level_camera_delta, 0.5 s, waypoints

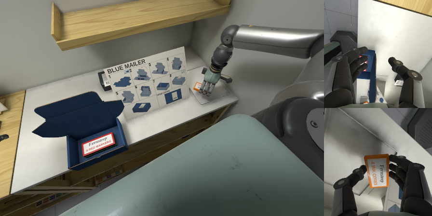R 263 588 501, -1 100 1, -46 1 -89, 50, tips 0 -35 145, 23 33 146, 0 33 146, -23 33 146. L -544 394 158, 1 100 6, -51 -5 86, 49, tips 0 34 145, 23 -33 146, 0 -33 146, -23 -33 146. Base. Head -29 58. Camera 668, 0 85 53, 100 0 0

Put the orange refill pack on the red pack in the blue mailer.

R400472404515433501485t500513498i500493499m500492499r500493499 L500500500500500500501t500499500i500499500m500500500r500500500 B500500500 E500500
